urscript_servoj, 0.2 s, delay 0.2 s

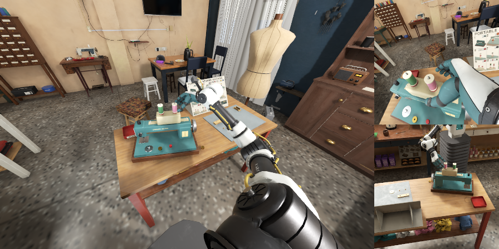R joints 26 55 100 64 -62 56, 575 -414 308, 36 64 -68, 87 -49 0, 78, tips 15 0 124, 21 93 126, 4 94 125, -13 94 121, -28 95 107. Torso joints 351. Base. Head -39 38. Camera 74 -61 682, 58 -49 -64, -63 -77 2
servoj([0.4495, 0.9576, 1.7540, 1.1149, -1.0896, 0.9738])
rq_move(47)
set_thumb([0.015, 0.000, 0.124])
set_index([0.021, 0.093, 0.126])
set_middle([0.004, 0.094, 0.125])
set_ring([-0.013, 0.094, 0.121])
set_little([-0.028, 0.095, 0.107])
set_torso([0.351])
set_base([0.000, 0.000, 0.0000])
set_head([-0.6861, 0.6700])

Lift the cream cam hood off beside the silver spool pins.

servoj([0.4282, 0.7706, 1.7036, 0.9802, -1.0378, 0.9253])
set_index([0.021, 0.094, 0.125])
set_middle([0.004, 0.093, 0.125])
set_ring([-0.013, 0.093, 0.122])
